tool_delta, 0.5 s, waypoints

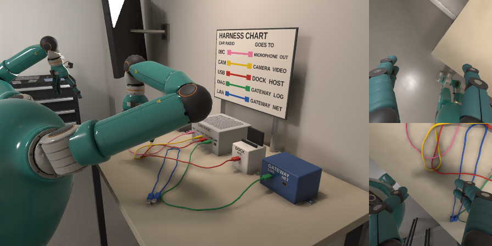R -166 329 854, -5 100 -1, 100 5 -6, 95, tips 0 -56 145, 12 55 147, -12 55 146. L -554 267 1245, 12 97 23, 89 0 -46, 126, tips 0 75 145, 12 -74 147, -12 -74 147. Base. Camera 432, 0 31 95, 100 0 0

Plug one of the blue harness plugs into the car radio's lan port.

R500499500500500500501t500500500i500500500m500500500 L500500500 B447419500
